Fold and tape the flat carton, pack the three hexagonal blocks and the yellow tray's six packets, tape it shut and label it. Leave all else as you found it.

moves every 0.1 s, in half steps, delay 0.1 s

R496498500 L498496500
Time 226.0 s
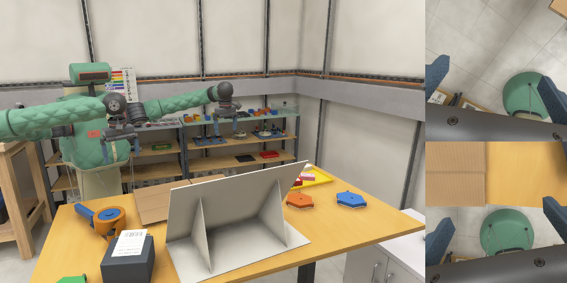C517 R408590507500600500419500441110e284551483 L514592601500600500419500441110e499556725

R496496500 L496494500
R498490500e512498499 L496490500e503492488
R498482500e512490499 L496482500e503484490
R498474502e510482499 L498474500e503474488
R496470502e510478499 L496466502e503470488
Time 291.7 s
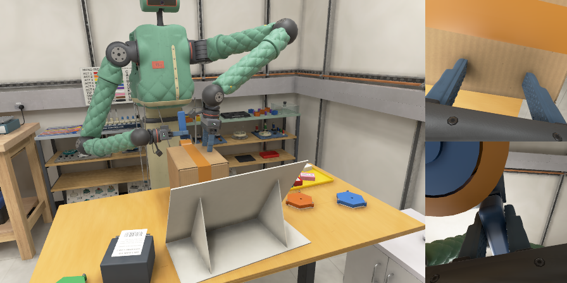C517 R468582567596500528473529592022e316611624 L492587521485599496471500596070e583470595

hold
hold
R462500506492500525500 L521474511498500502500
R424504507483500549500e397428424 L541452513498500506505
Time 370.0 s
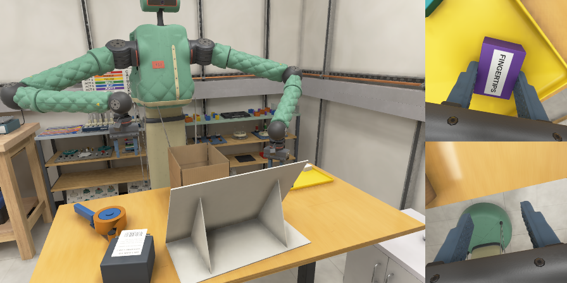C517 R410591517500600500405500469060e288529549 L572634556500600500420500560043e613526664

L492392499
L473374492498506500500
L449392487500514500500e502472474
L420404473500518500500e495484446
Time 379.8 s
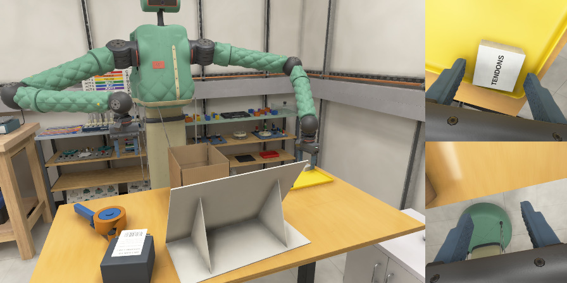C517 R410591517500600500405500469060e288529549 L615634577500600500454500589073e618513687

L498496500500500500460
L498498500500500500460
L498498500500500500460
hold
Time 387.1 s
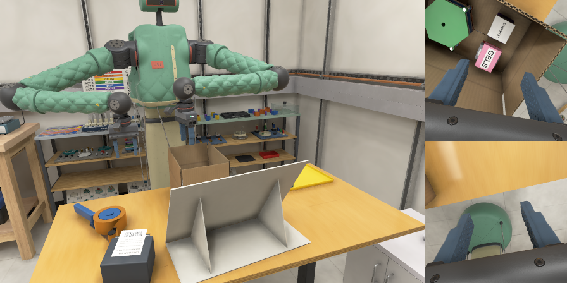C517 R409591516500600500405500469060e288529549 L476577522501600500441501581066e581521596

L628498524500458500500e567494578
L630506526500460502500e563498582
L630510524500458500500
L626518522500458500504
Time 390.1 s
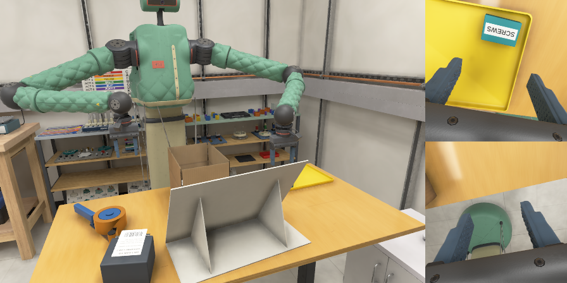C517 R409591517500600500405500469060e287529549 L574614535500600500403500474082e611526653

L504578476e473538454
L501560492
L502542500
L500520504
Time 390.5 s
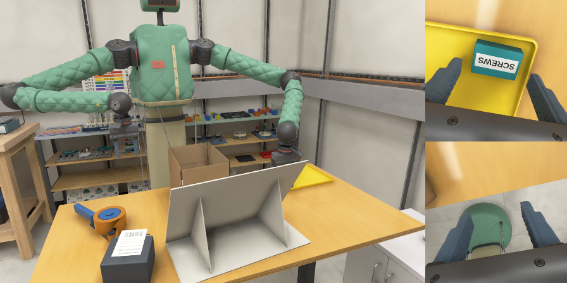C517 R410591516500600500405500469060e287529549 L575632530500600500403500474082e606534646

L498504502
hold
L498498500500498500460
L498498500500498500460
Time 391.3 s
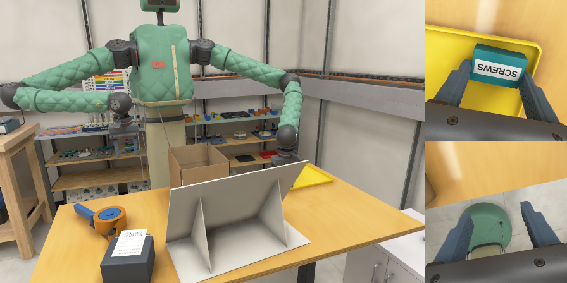C517 R409591516500600500405500469060e287529549 L575634530500600500404500473059e605535645

L498496502500500500490
hold
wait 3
L496444502
L492394501500504500500
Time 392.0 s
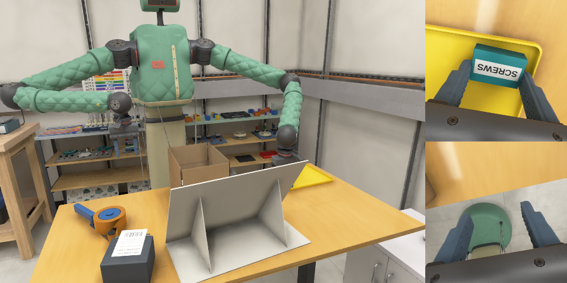C517 R410591516500600500405500469060e287529549 L575633530500600500404500473059e606534646

L472374498500518500500e514454493
L446386497500532500500
L417402493500540500500
L401412488500542500500
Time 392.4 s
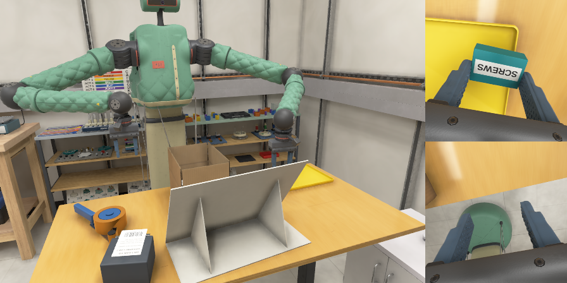C517 R409591517500600500405500469060e287529549 L570613529500600500401500485059e609526647

L391420489502542500500
L389420489502542500500e482484439
L389422491500542500500e480482435
L389422491500542500500e476484431
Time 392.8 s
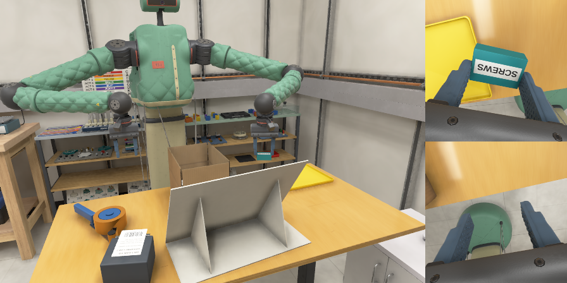C517 R409591516500600500405500469060e287529549 L546594527500600500402500518059e606521636

L387428491500542500500e471486428
L385436491500542500500
L379450492500542500500
L379462490500542500500
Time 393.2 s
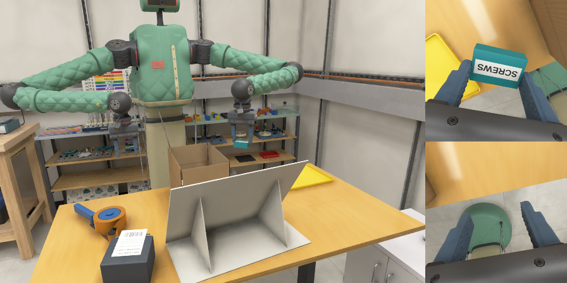C517 R409591517500600500405500469060e287529549 L525582525501600500410501544059e602519626

L375474490500542500500
L369480488500542502500e438504408
L369486490500540502500e432504408
L369490490500542500500e426506409
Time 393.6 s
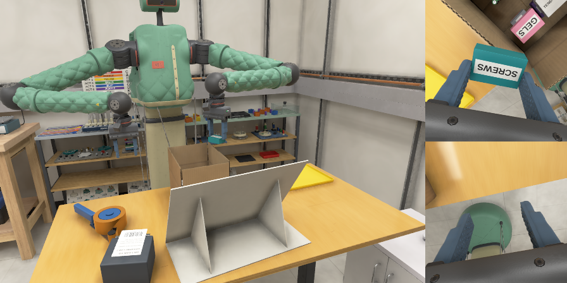C517 R409591516500600500405500469060e287529549 L500576523501600500427500568059e592519609

L383502491500542500500e427512420
L397518493500542500500e432518432
L428550497500540502500e445526453
L458582501500538502500
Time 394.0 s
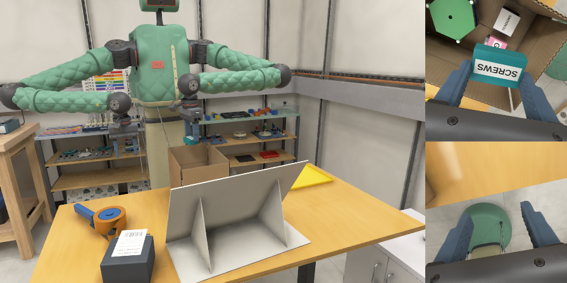C517 R409591516500600500405500469060e288529549 L474577521501600500451500587059e578520593

L484610501498524500500
L498622502498510500500
L500630504
L502618502e476560508
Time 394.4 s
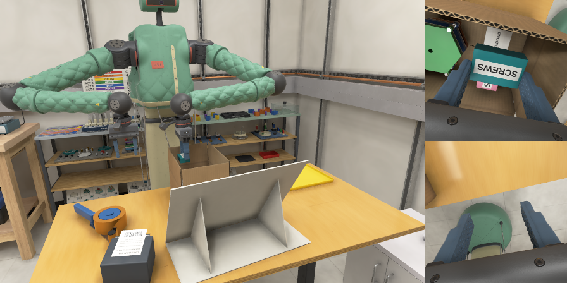C517 R409591516500600500405500469060e288529549 L469599520501600500468500595059e572530592

L502590502e480542503
L502554502
L500522504
L500506504500500500513
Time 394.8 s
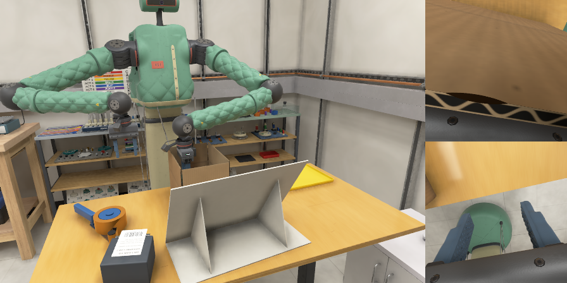C517 R409591516500600500405500469060e287529549 L469618520500600500468500595059e569539593

hold
hold
hold
hold
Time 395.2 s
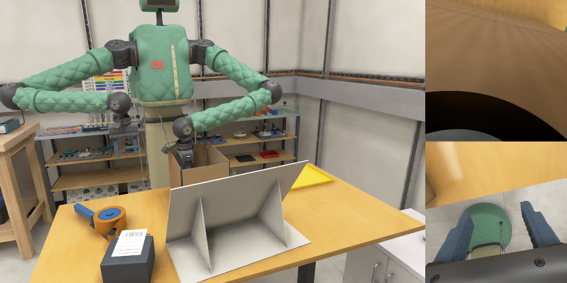C517 R409591516500600500405500469060e288529549 L469619520500600500468500595072e569540593

hold
hold
hold
L504498504
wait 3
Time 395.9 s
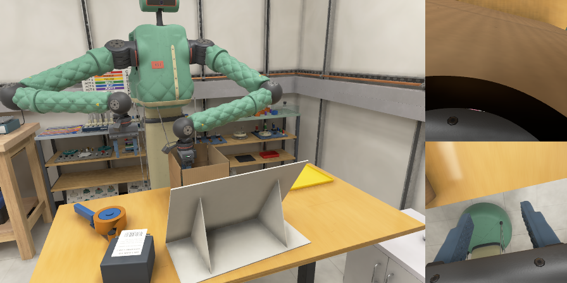C517 R409591516500600500405500469060e288529549 L469619520500600500468500595072e569540594

R517504521475500492500 L502454502
R533508542451500483500 L502414502
R540508558436498478500 L500388502
R540506556436498478497 L500394506e509452485
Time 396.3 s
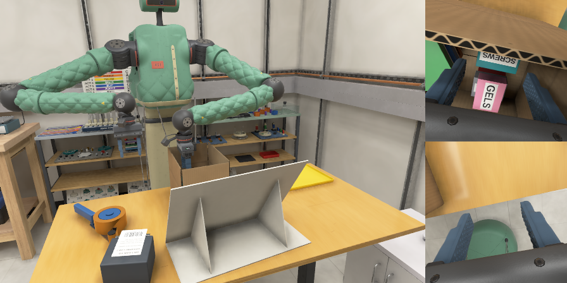C517 R413593521507597479405500469060e286531551 L469609520500600500468500595072e571536593

R541506553438498478500 L500394504
R541504551440500478500 L502400500500500500503
R539502552441500480500e517568523 L507414490
R541500551439500480500e525574522 L519428479500500500510
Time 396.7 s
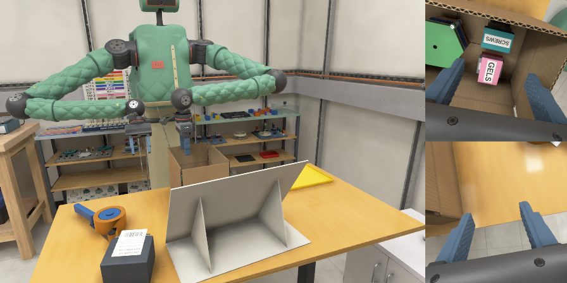C517 R421594531520577440405500468057e285541557 L469587520500600499468501595075e573526591

R545498549438498478500e532580526 L536456462
R547498547438498478500e540582526 L550478443500500500511
R557500544451500483500 L562496428
R571502542465500488500 L565500422500500500510
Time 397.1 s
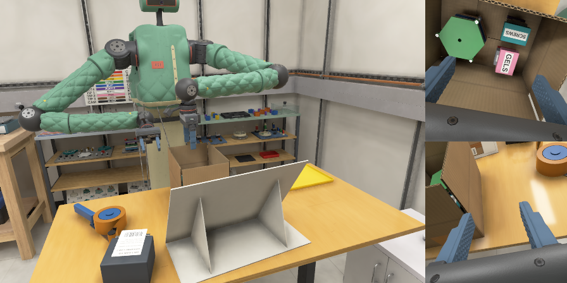C517 R431594541529542414405500468057e291557562 L477580510500600500468500595096e575520590

R588506528482500493500e594570490 L565502422e487492485
R604508521e609564479 L565502420500498500504e483492481
R609506511e617556477 L552516437e481502483
R611508509e617550481 L537538458
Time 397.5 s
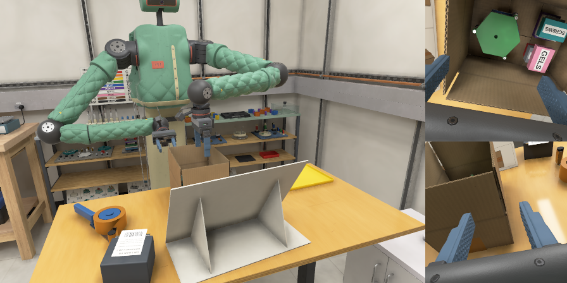C517 R450596546531531410405500468057e310573561 L490581493500600501467499594110e573518589

R611506507e617542485 L521558479
R611506507e615536487 L508570495
R580500499 L497554512
R539492485 L492518525
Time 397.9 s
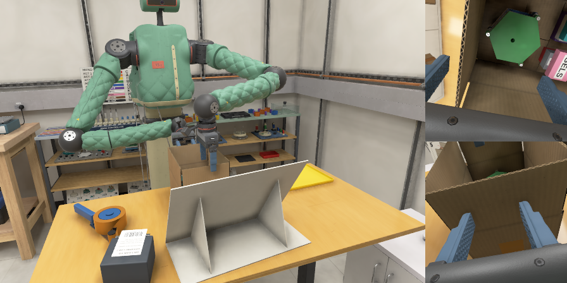C517 R472598546530531410405500468057e334583558 L494594489500600501467499594110e571522588

R513488477 L488496529
R505490478 L488492527
R501494484 L491496519
hold
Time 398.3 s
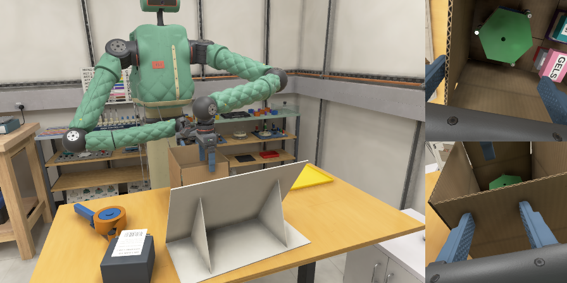C517 R476596541531531410405500468057e338583556 L492595494500600500467500594110e573524590

hold
hold
R503498492 L495498514
R507498482e507488486 L492502525
R510500473 L490504531
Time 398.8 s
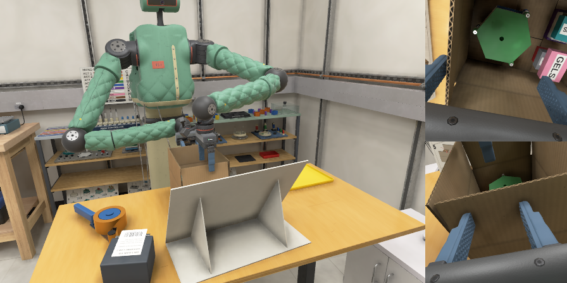C517 R476596540531531410405500468057e339582555 L491595496500600500467500594110e574525591

R512502471 L490506529
R512508465 L490506527
R512514461 L492506525
R511522459e509492489 L491506523
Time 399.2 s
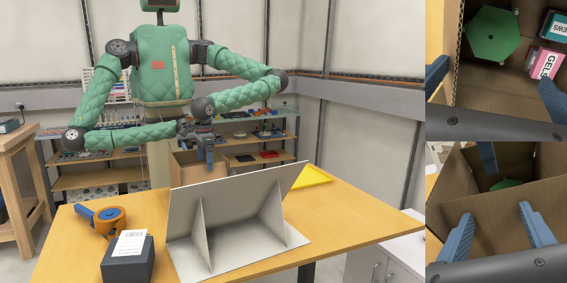C517 R478597535531531410406500467057e339581554 L490596500500600500467500594110e575526592

R512528461e511492491 L493508520
R510532467e510498495 L493508518
R508534473e508502499 L493510518
R505532484 L491516523
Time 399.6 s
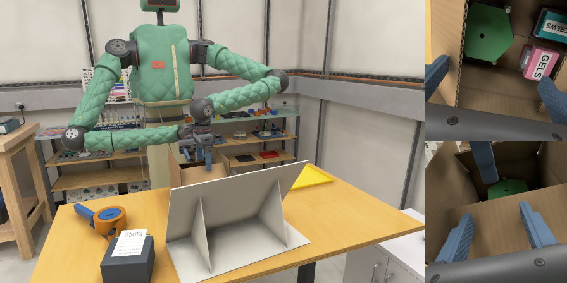C517 R480603527531531410405500467057e340580553 L489598503500600499467501594110e576527594

R503524490 L490524529
R500516498 L490532531
R500506500 L490536529
L492542525e492522503
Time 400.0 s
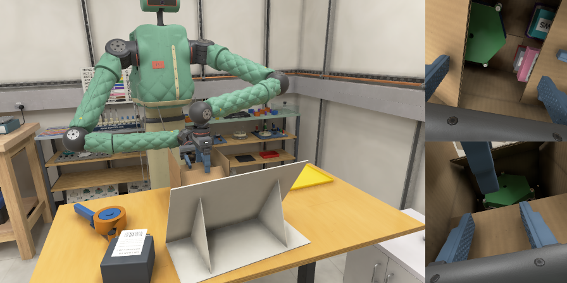C517 R481608525531531410405500468057e341581554 L487602507500600499467501594110e576529595

L493542520
L497528512
hold
L498502504
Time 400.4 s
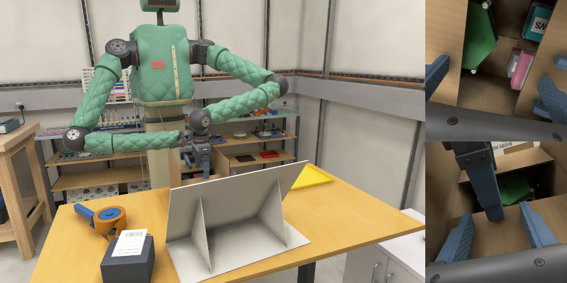C517 R481608525531531410405500468057e341581554 L486610511500600500467501594110e576532597

hold
R497498508
R478488537e488502505
R458476571e473504512
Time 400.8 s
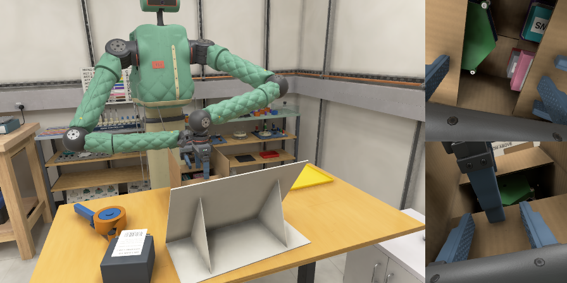C517 R481608525531531410405500468057e341581554 L486610511500600500467500594110e576533597

R446470592e465508518
R444468590498500500496e465508520
R438470572e457500519
R431474548500500500489e443488514
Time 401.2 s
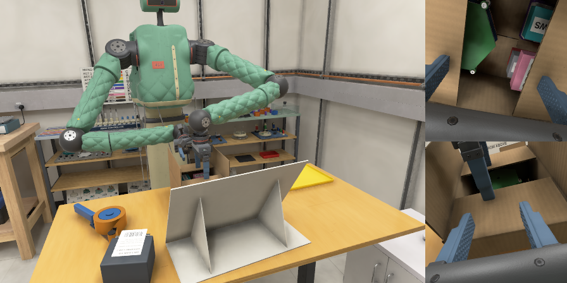C517 R472603541531531410405500467057e334583558 L486610511500600500467500594110e576533597

R417480513e422470507
R411482482500500500494e408454502
R417482461e412446498
R437484450e432446494
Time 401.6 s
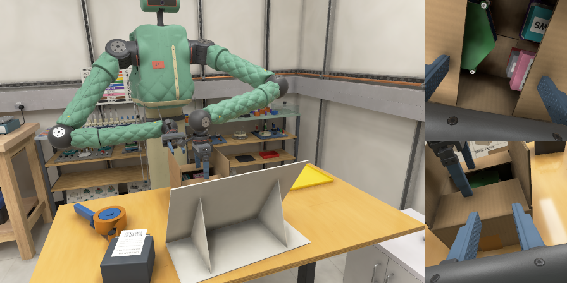C517 R456599545531531410406500467040e318577560 L486610511500600500467500594110e576533597

R476490437e469460484
R507496425e500472476
R527498420e520482473
R529496422498502500460e522482471
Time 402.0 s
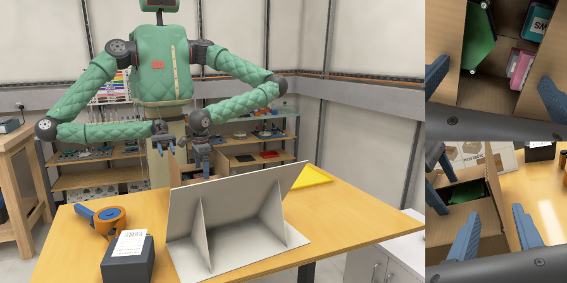C517 R448597532531531410406500467040e309569558 L486610511500600500467500594110e576533597

R519496453e517490481
R507496486500500500500
hold
hold
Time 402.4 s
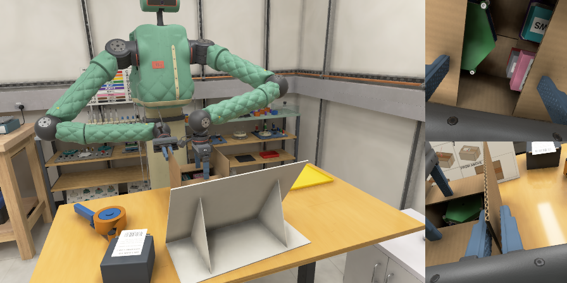C517 R452597521531531410405500468003e312567555 L486610511500600500467500594110e576533597

hold
R500498504498500502500
R506498506495500514500
R513498509490500531500
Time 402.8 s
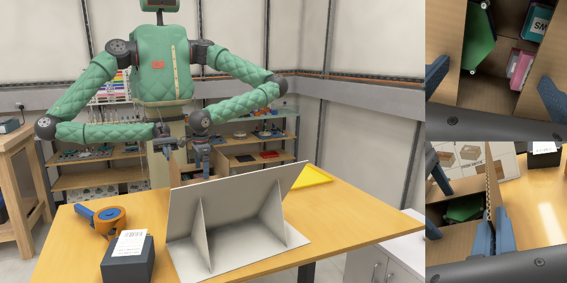C517 R453597521530531410406497467003e312567554 L486610511500600500467500594110e576533597

R521500511485502545500e560502468
R525502512481502551500e570500463
R527506512480500559500e578500463
R529510512478500564500e580500467
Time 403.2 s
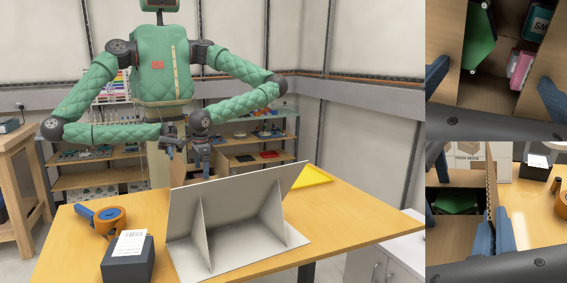C517 R456598523521529407411466470003e321567549 L486610511500600500467500595110e576533597

R527514510476500566500e582496467
R527516510476500566500e582492469
R523518509476500566500e576490471
R521520509478500562500e565502484 L502494504
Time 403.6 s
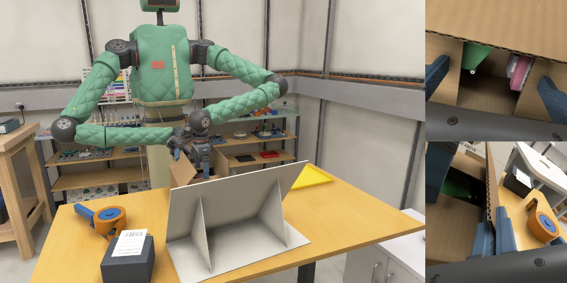C517 R461601525509521403436426478003e337567543 L486610511500600500467500595110e576533597

R512512505485500541500e538508496 L514458507
R506504504493500518500 L523418511500496500500
L517406511498470500500
L501418514500440500500
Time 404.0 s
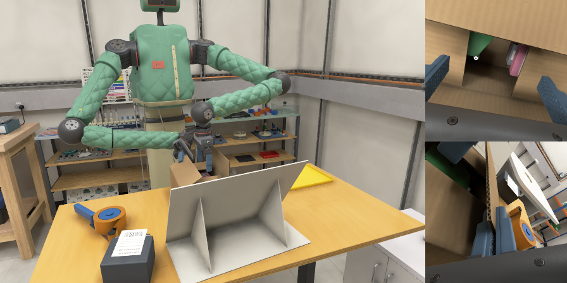C517 R463604525505515401455412485003e345567541 L489600512500600500465500594110e579529598

L491428515500424500500e500492496
L489430515500420500496e500488494
L493436518500418500500e502492498
L501452522500420500485e504502506
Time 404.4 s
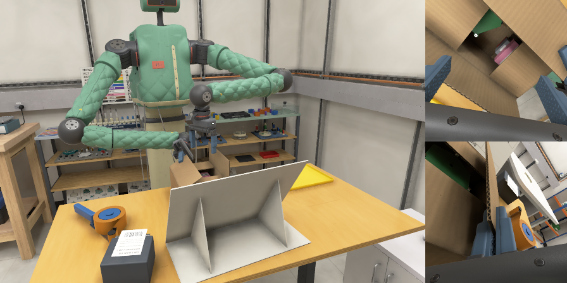C517 R463604525504515401455412485003e345568541 L488585515500600499421500562106e582525599

L510468525500420500500e507512514
R500496502 L518482527500420500486e509516519
L524494527500420500500e512520523
L526504528500422500493e514522527
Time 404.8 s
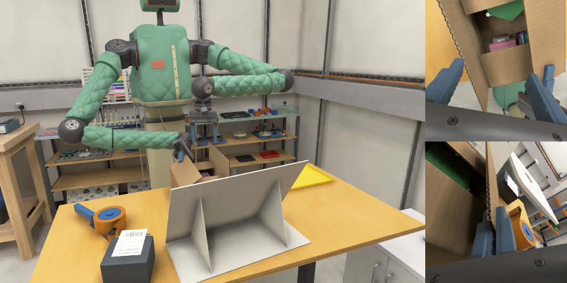C517 R463604525504515401455412485003e345567541 L492579520501600500400501501077e585527604

L522522525500438502500e510526525
L517538519500456502500
L509564511502478500500
L498574504
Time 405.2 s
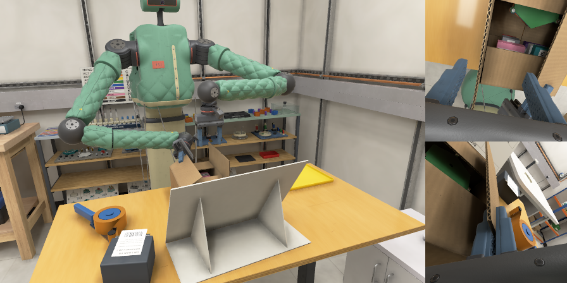C517 R464604525504515401455412485003e345567541 L495587524500600500405500468070e587532610

L484552497
L471514492
L463496490498500500500
L463498490
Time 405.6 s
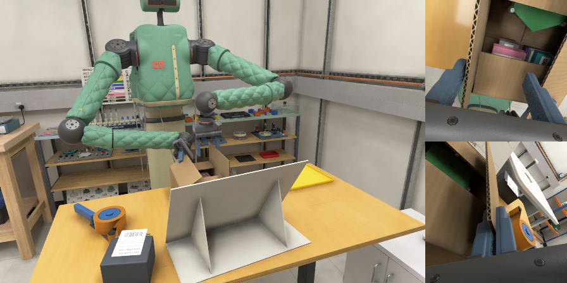C517 R463604525504515401455412485003e345567541 L491594522500600500405500468070e584537607

L461504488
L457508489
L457516489e466512468
L459520489
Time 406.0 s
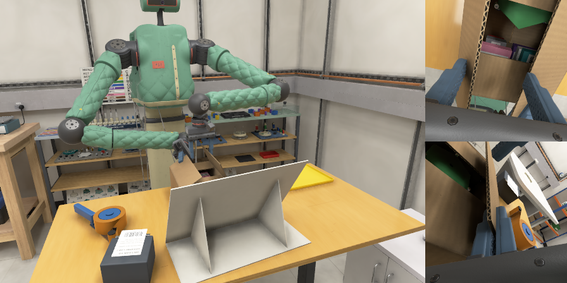C517 R463604525504515401455412485003e345567541 L484596520501600500405501468071e578538602

L465524490
R500496502498498502510 L471524492
R502496504e498506504 L482514497
Re497514510 L490506499
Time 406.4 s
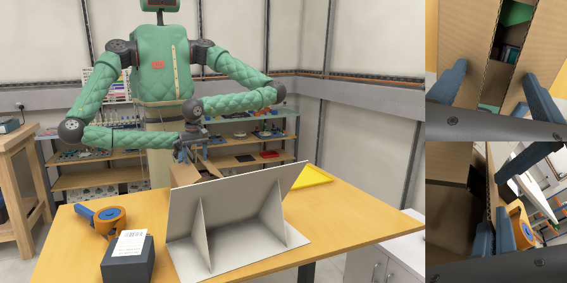C517 R463604525504515401455412485007e345567541 L479601518501600500405501468071e575540600

hold
hold
hold
R496498504
R491498519e489520519
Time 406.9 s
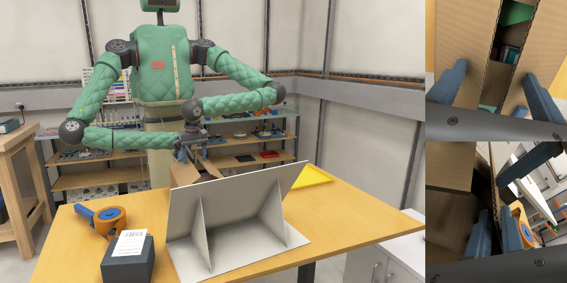C517 R464604525505514401456412485013e344569543 L479601518500600500405500468071e574541599

R484498539e478542539
R476498562e470562560
R471496574e465570574
R467498586e460582595
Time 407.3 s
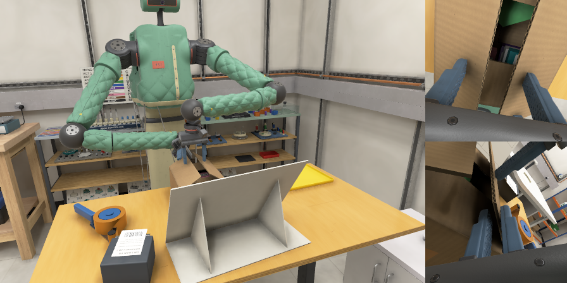C517 R461604534505515401456412485013e338580554 L479601518500600500405500468071e574541599

R469498586e459582607 L496504502
R476498566e469562586 L496518502
R486498539e483532551 L496534502
R493498516e495514520 L496546500
